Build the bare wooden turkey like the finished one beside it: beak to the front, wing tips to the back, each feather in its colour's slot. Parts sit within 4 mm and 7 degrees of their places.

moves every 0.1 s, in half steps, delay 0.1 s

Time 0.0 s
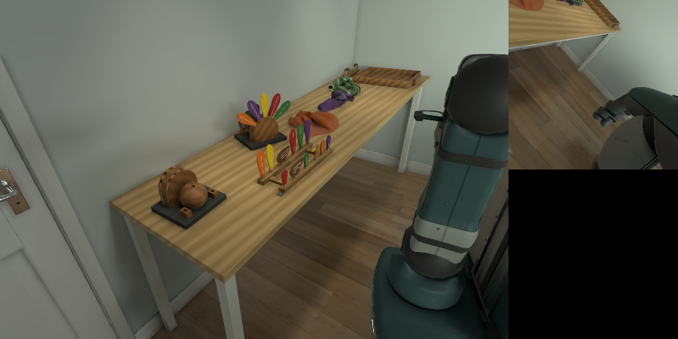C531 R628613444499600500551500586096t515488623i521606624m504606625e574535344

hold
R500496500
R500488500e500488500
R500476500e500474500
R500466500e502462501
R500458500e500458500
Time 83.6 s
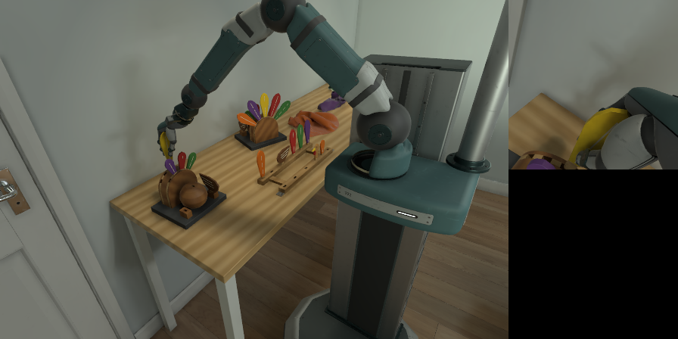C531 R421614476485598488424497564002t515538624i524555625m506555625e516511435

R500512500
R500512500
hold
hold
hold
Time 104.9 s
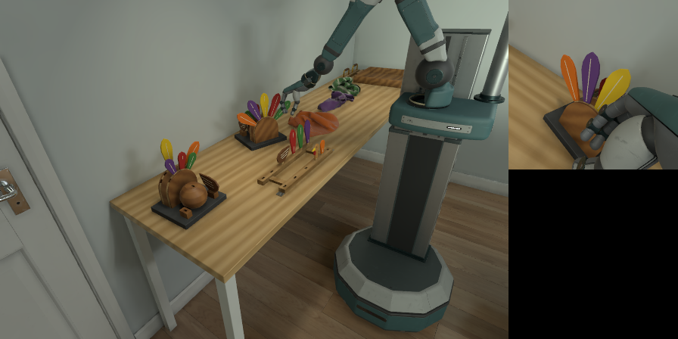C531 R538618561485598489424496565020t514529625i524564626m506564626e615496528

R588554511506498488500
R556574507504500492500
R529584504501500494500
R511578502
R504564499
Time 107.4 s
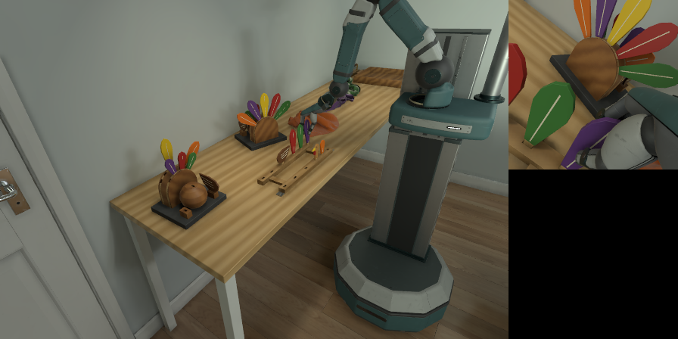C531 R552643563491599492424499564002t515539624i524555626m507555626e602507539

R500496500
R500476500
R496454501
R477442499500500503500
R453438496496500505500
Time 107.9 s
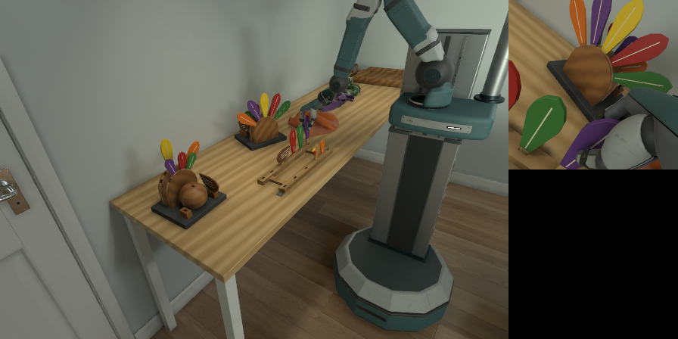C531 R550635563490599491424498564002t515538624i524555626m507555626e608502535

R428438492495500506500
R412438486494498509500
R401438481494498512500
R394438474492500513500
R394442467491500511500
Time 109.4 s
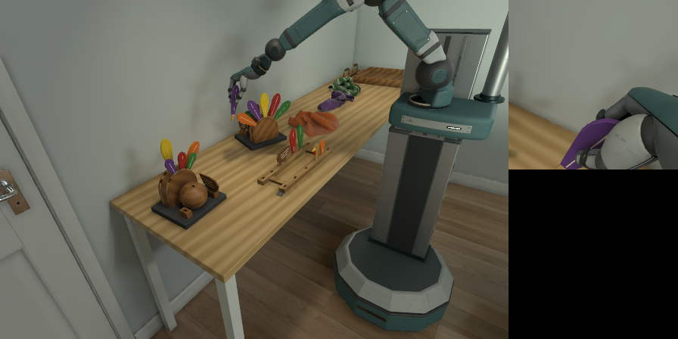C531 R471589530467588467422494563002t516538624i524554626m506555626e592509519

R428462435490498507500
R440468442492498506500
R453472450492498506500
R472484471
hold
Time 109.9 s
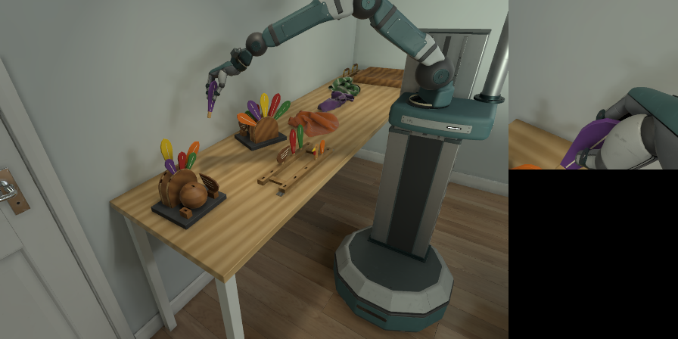C531 R457581516463584460422495562002t516538624i524554626m506555625e585516515

hold
hold
B504500500
B514500499
R499500498 B529500496
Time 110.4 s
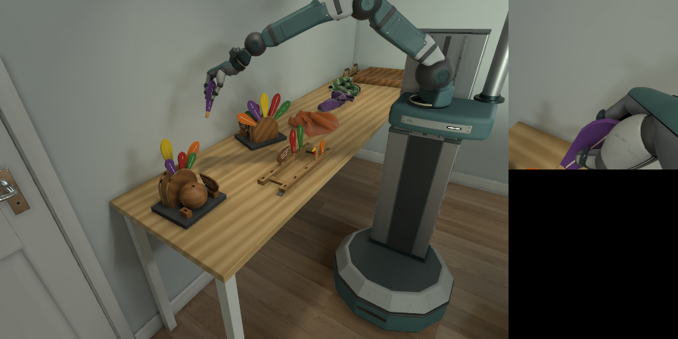C531 R455581514463584460422495562002t516538624i524554626m506555625e584516513

B543500494
B553500493
B558500493
B557500492
B553499493
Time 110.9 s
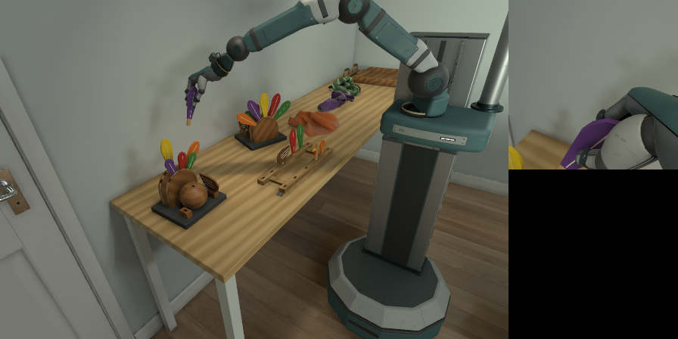C531 R438581497462584461423495564002t516538624i524554626m506555625e567516493

B545500494
B532500497
B516500499
hold
hold
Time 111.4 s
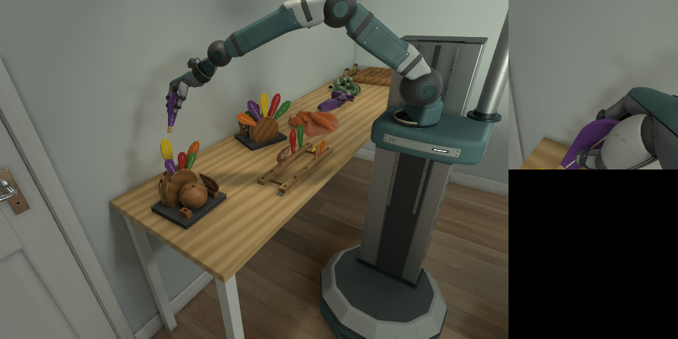C531 R429581488462584462424495565002t516538624i524554626m506555625e558516483

hold
hold
hold
hold
hold
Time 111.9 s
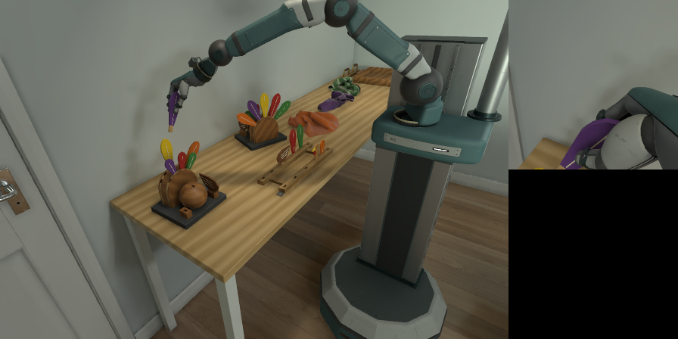C531 R430581489462584462424495565002t516538624i524554626m506555625e558516483

hold
R506522508502500499500
R513544518503500500500
R517562522506500501500
R517570520
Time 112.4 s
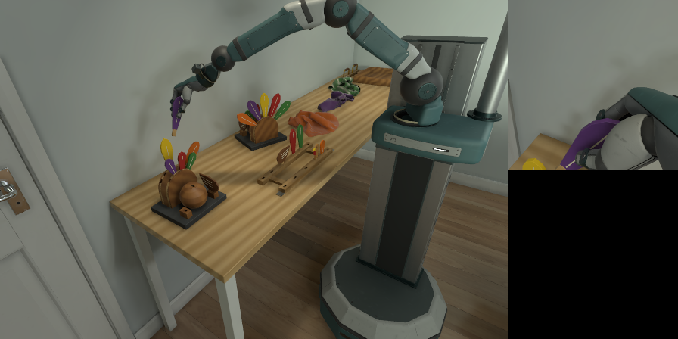C531 R432589491462585463424494565002t516538624i524554626m506555625e558516484

R508578507
R496578495500498500500
R488570487
R487558482
R489544486
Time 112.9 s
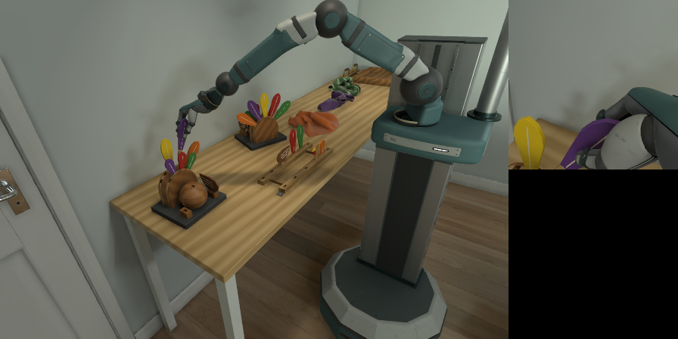C531 R431609490462585463423493564002t516538624i524554626m506555625e551524484

R492532489500498500500
R495516494
hold
hold
hold
R498506497
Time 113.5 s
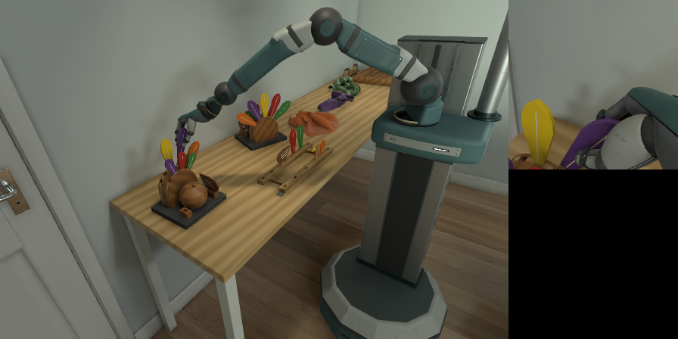C531 R430613489463585463423493563002t516538624i524554626m506555625e550527484

R496512495498500501500
R496514495
R496512495
R498508497
hold
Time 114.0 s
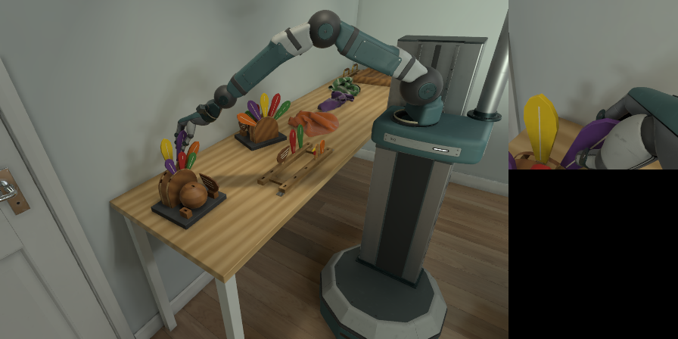C531 R429616487462585462423493563002t516538624i524554626m506555625e548529484

hold
hold
hold
R498506497
R496514495
R495516494
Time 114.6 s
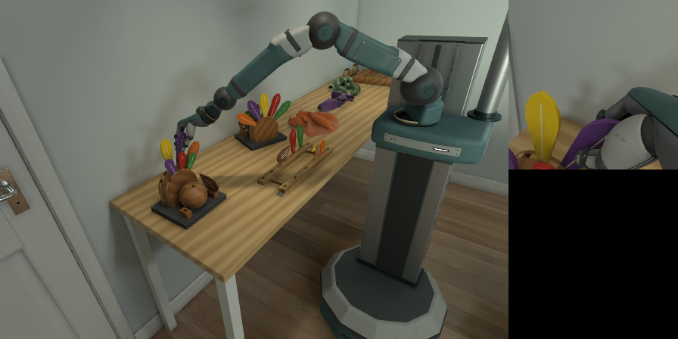C531 R429617487462585462423493563002t516538624i524554626m506555625e548531483

R496514495
R498508497499500498500
hold
R499502498500500500500
R500502500
hold
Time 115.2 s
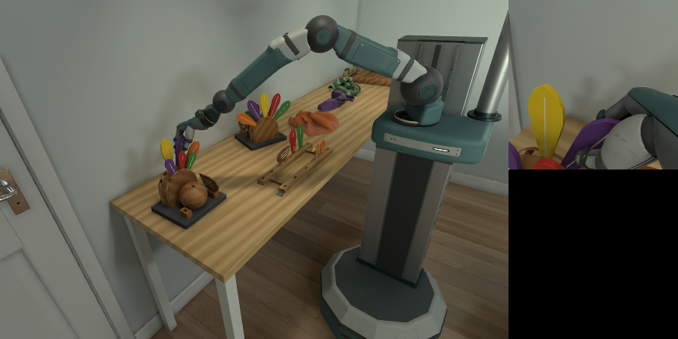C531 R428619486463585462423494563002t516538624i524554626m506555625e547532483

Rt501507498i499496498m500498498
Rt500502499i500499499m500499499
Rt500499500i500501500m500501500
Rt500497500i500503500m500503500
Rt500495500i500505500m500505500
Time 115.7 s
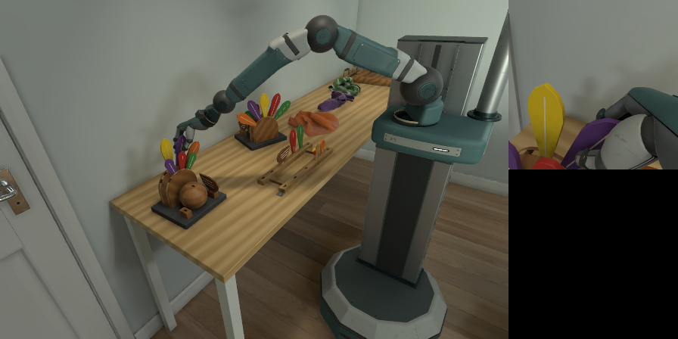C531 R428619486463585462423494563004t515537624i524556626m506556625e547532483

Rt500493500i500508500m500507500
Rt500496500i500506500m500505500
Ri500503500
hold
hold
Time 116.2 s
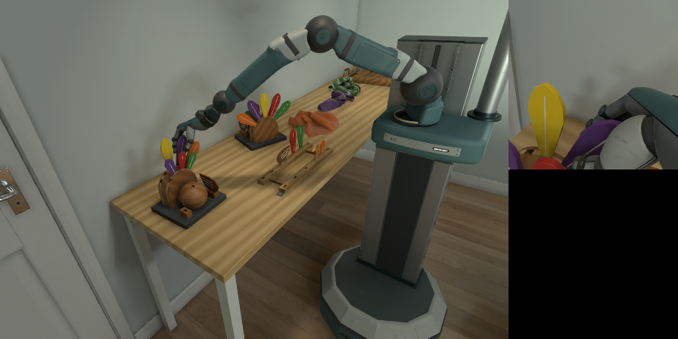C531 R428619486463585462423494563017t515531624i524562626m506563625e547532483

Ri500499500
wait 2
R507476510t500498500i500502500m500502500
R514452519502502499500
R522432526503502500500
R530428523
R557454500498502501500
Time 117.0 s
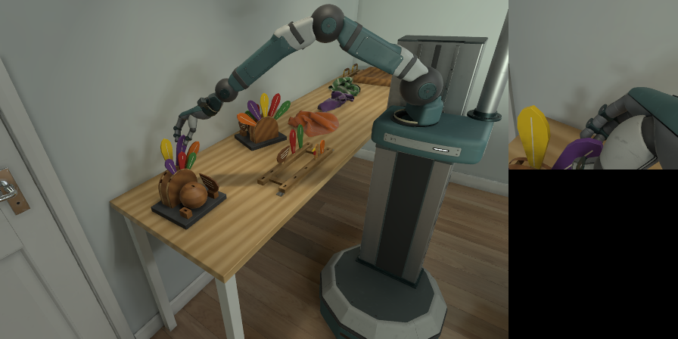C531 R434605491461585464424493564020t515529624i524564626m506565625e553522484

R586486475494502505500
R603512457493502508500
R607530449490500507500
R604540449490500507500
R604544449489500506500
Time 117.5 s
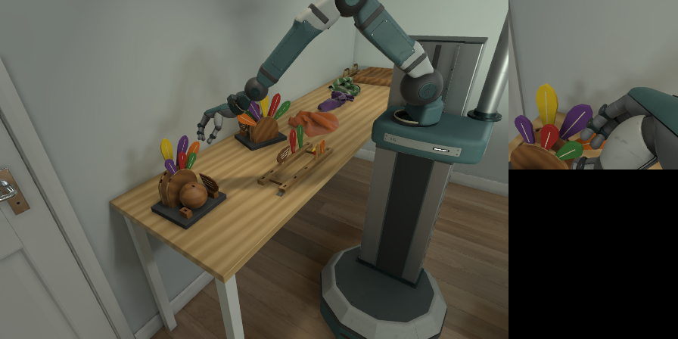C531 R458609481455580459425492566021t515529624i524565626m506565625e566508481

R604544449489500506500
R607546452489500506500
R606548455489500506500
R603548457489500506500
R597544462489498506500
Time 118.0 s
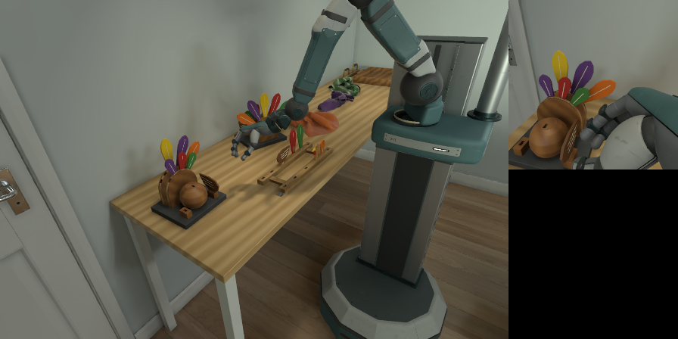C531 R487621470451572452426494567021t515529624i524565626m506565625e569505477

R589540468492498506500
R576534475491498504500
R562528479492500503500
R535518486
R512508493
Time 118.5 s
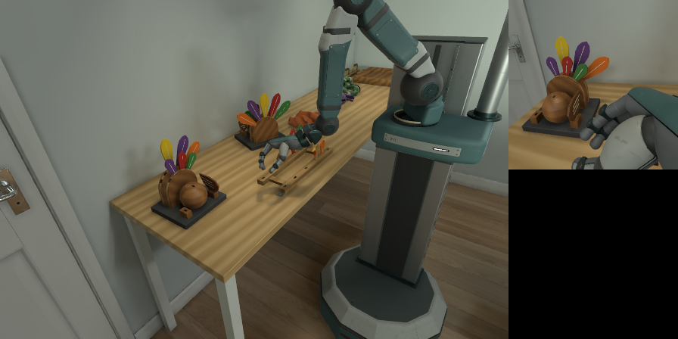C531 R505629464448567447426495567021t515529624i524565626m506565625e564510474

hold
R500500500500500500500
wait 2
B495500500
B485500500
R501498502 B474500500
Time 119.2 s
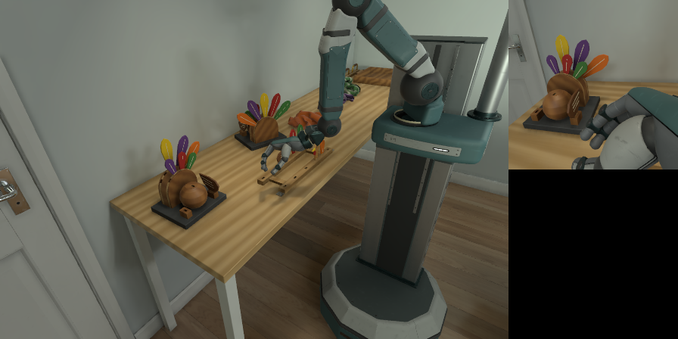C531 R506629465448567447425495566021t515529624i524565626m506565625e565510476

B464500500
B455500500
B448500500
B442500500
B436500500
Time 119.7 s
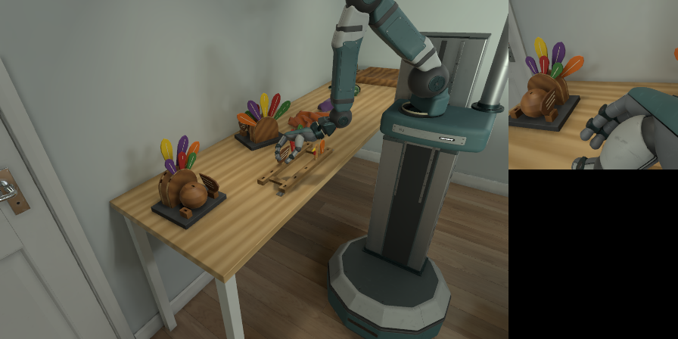C531 R522629485448567447425495566021t515529624i524565626m506565625e581510496

B432500500
B431500500
B432500500
B434500500
B438500500
